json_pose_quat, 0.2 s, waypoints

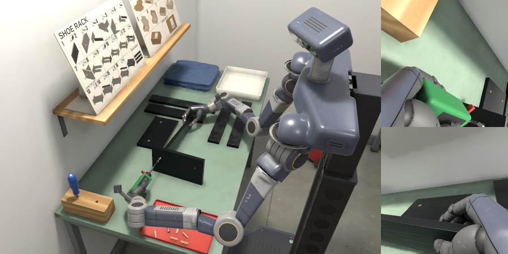R 560 -277 50, 19 82 -54, 97 -7 23, 9, tips 15 37 124, 23 62 125, 3 60 124, -13 59 120, -26 58 109. L 591 209 102, -2 -100 -9, -70 -5 71, 35, tips 18 -21 124, 19 -72 126, 3 -70 125, -13 -63 121, -28 -67 109. Base. Camera 131 1002 1093, 24 -75 -62, -95 -31 0
{"right": {"position": [0.560, -0.277, 0.050], "rotation": [0.246, -0.605, -0.635, -0.413], "gripper": 0.009, "thumb": [0.015, 0.037, 0.124], "index": [0.023, 0.062, 0.125], "middle": [0.003, 0.060, 0.124], "ring": [-0.013, 0.059, 0.120], "little": [-0.026, 0.058, 0.109]}, "left": {"position": [0.591, 0.209, 0.102], "rotation": [0.626, 0.683, -0.284, 0.247], "gripper": 0.035, "thumb": [0.018, -0.021, 0.124], "index": [0.019, -0.072, 0.126], "middle": [0.003, -0.070, 0.125], "ring": [-0.013, -0.063, 0.121], "little": [-0.028, -0.067, 0.109]}, "base": [0.000, 0.000, 0.000]}

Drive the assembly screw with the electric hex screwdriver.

{"right": {"position": [0.560, -0.272, 0.050], "rotation": [0.248, -0.603, -0.636, -0.412], "gripper": 0.000, "thumb": [0.019, 0.080, 0.098], "index": [0.020, 0.038, 0.114], "middle": [0.005, 0.044, 0.116], "ring": [-0.012, 0.052, 0.118], "little": [-0.026, 0.057, 0.109]}, "left": {"position": [0.590, 0.211, 0.102], "rotation": [0.624, 0.682, -0.290, 0.248], "gripper": 0.020, "thumb": [0.016, -0.067, 0.103], "index": [0.020, -0.037, 0.112], "middle": [0.004, -0.051, 0.118], "ring": [-0.012, -0.065, 0.122]}}
